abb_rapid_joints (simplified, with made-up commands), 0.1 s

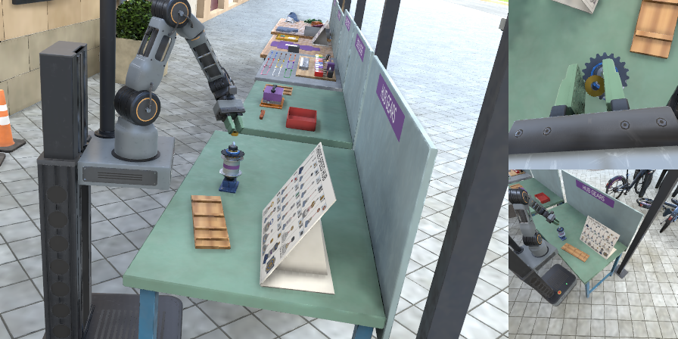R joints -38 14 130 -55 66 -38, 388 75 1067, 32 -70 -63, -91 -41 0, 24. Torso joints 578. Base. Camera 227 -1645 1617, 13 92 -37, 99 -10 11
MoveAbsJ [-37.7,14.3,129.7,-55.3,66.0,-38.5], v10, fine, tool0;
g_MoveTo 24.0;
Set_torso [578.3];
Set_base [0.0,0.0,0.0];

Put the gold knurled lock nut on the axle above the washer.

MoveAbsJ [-39.0,14.5,131.0,-54.2,66.0,-37.0], v100, fine, tool0;
g_MoveTo 0.0;
